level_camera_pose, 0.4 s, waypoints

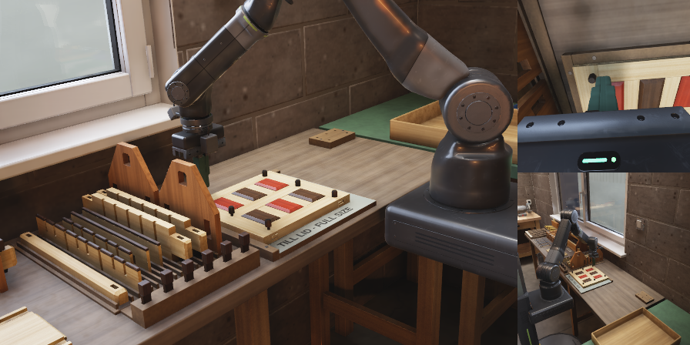R -151 482 1262, 0 100 0, 70 -1 71, 0. Base. Camera 1359, -2 35 94, 100 6 0
R462621566500600500570499571000 B500500500

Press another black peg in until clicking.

R459625562500600500570500571000
